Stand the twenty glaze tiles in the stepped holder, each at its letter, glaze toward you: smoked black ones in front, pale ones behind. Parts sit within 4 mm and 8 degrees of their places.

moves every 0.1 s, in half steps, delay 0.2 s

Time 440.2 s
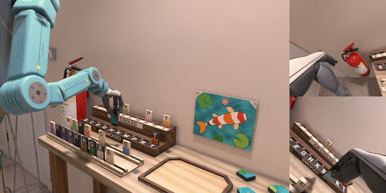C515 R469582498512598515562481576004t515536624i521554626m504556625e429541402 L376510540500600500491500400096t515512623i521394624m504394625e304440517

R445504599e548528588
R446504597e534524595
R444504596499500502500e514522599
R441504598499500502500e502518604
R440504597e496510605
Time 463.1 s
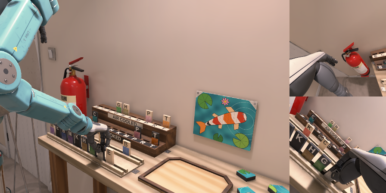C515 R462606461513598516562479576005t515535624i521555625m505556625e418522380 L376510540500600500491500400096t515512623i521394624m504394625e304440517

R507426504t501515495i500489496
R516408511
R533408524498502499500
R551424539
R568454554499500502500
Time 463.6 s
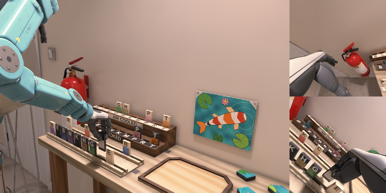C515 R464592462513598516562479576004t515536624i522555625m504555625e424515375 L376510540500600500491500400096t515512623i521394624m504394625e304440517

R580482562
R586500565
R587508566498500499500
R587510566
R586514565
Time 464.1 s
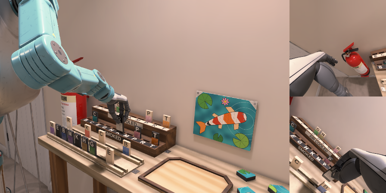C515 R482582476512598515562481576004t515536624i522555625m504555625e450516381 L376510540500600500491500400096t515512623i521394624m504394625e304440517

R578528561500502500500
R568546552
R547556534
R522558517500500500500
R505538504
